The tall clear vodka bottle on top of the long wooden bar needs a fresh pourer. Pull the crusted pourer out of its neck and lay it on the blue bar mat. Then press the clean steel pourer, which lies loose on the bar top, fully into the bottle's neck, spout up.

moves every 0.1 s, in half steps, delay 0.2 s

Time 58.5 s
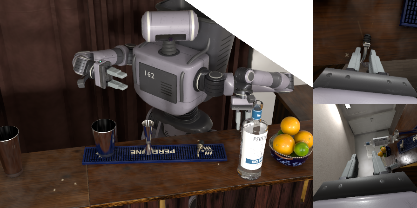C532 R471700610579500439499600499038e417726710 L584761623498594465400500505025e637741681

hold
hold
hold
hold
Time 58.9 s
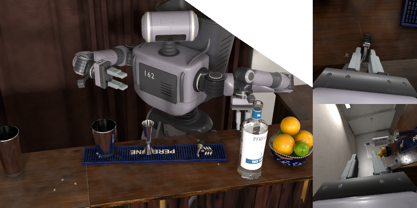C532 R471700610579500439499600499038e417726710 L584761623498594465400500505010e637741681

hold
hold
L500486500e502484506
L500470498e498466504
L500450494500508494500e494446496
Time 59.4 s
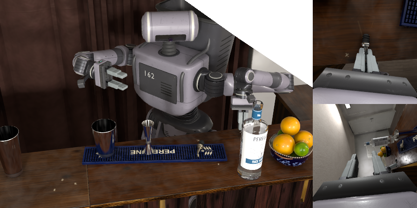C532 R471700610579500439499600499038e417726710 L584761623498594465400500505008e637741681

L499436486501518486500e489434481
L497432476501528478500e483426471
L497438470501536472500e477424471
L500444466502540468500e475424479
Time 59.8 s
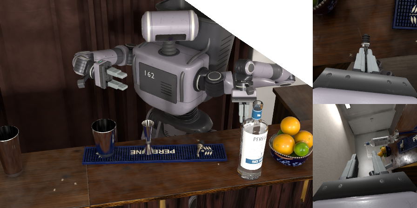C532 R471700610579500439499600499038e417726710 L584749621502594466401507513008e636730680

L500448466502542468500e471426487
L500448466502542468500e469434488
L500448466502542468500e471450479
L498448464502542468500e471456479
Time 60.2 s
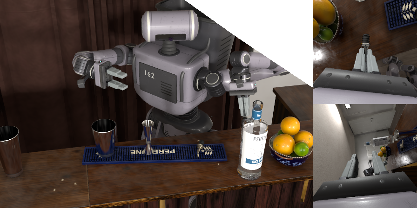C532 R471700610579500439499600499038e417726710 L584737614513593465414528542008e630714675

L498450464502542468500e466450492
L498448464502542468500e466452494
L498446464502542468500
L500446464502542468500
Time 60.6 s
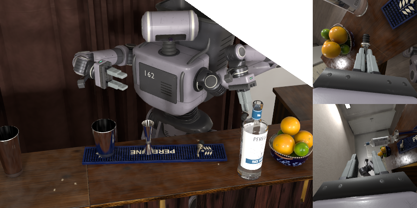C532 R471700610579500439499600499038e417726710 L584726607524589460440546565008e624703672

L500448464502542468500
L498448464502542466500
L496446464502542466500
L496446462502542468500
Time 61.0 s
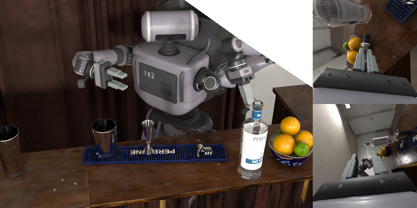C532 R471700610579500439499600499038e417726710 L583714599531583453475555580008e618696668

L496446462502540468500e483490481
L496446464502542468500
L496448464502542468500
L496446464502542468500
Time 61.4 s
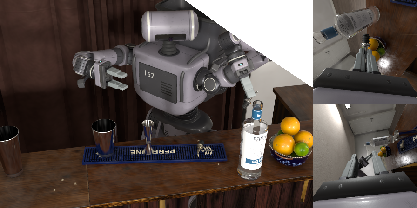C532 R471700610579500439499600499038e417726710 L583704592535576445508556583008e613692665

L494446464502542466500
L494446462502542466500
L494448464502542468500
L494448464502542468500
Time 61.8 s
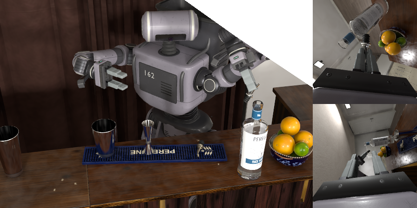C532 R471700610579500439499600499038e417726710 L581691583533568435550546573008e609689663

L492448464500542468500e485498479
L492450462502542468500e487504471
L494458460502542466500e487504473
L496470456502540466500
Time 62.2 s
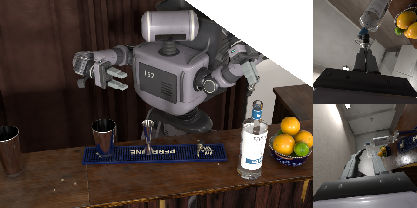C532 R471700610579500439499600499038e417726710 L580680575527561426579530553008e605688660

L498478454502540468500
L500494452501540470500
L502506452501536472500
L504508464501526480500
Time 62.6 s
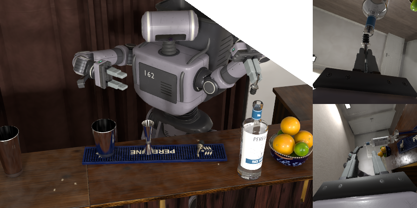C532 R471700610579500439499600499038e417726710 L579673566518557420596508527008e602688654

L501506478501516488500
L500500490498508494500
L500500498
hold
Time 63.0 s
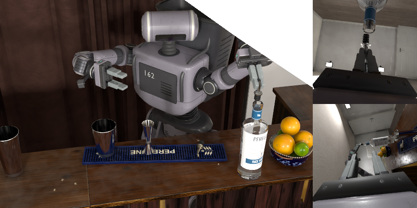C532 R471700610579500439499600499038e417726710 L580675559512556418599495511008e602691651

hold
hold
L502504502500500498500
L504506502502500496500
L504508502
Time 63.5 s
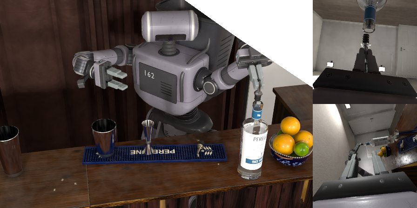C532 R471700610579500439499600499038e417726710 L580675559511556418599494510008e603691651

L502510502500500498500
L502512502500500498500
L500512500
L500512500
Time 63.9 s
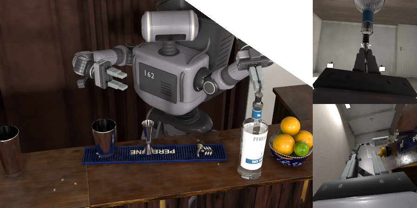C532 R471700610579500439499600499038e417726710 L581677559513556418599492510008e604692651

L500510500
L500510500
L500512500
L500512500
